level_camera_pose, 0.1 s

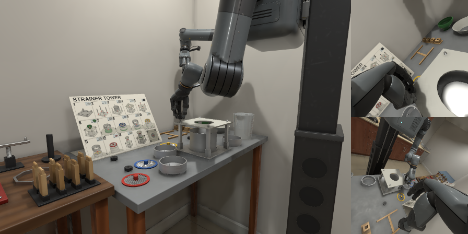R 69 -93 1299, 0 100 0, -15 0 -99, 63, tips 17 7 124, 27 86 125, 6 86 125, -13 40 67. L 26 139 953, 0 100 -3, 53 -2 -85, 22, tips 16 -27 123, 25 -65 124, 6 -67 124, -14 -43 56. Base. Camera 312, 0 15 99, 100 0 0
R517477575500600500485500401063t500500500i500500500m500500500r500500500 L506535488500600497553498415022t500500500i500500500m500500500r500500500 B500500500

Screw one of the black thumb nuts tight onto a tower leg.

L507535489500600498553498415007t501491498i500504499m500506498
